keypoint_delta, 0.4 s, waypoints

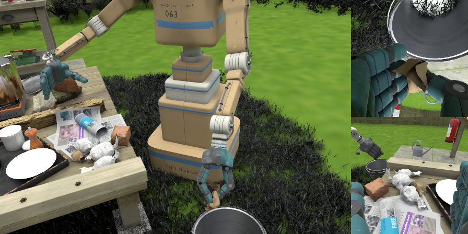R -584 539 1281, 50 19 -85, -86 -3 -51, 156, tips 0 -96 181, 43 93 184, 14 93 184, -14 93 184, -43 93 184. L 88 811 773, -18 81 -55, 98 12 -13, 5, tips 0 16 178, 43 -15 183, 14 -15 183, -14 -15 183, -43 -15 183. Camera 1217, -4 51 86, 100 7 0

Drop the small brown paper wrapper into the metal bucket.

R500500500500501500500500500 L547537489513491489523497487t500498499i500502500m500502500r500501499l500502500
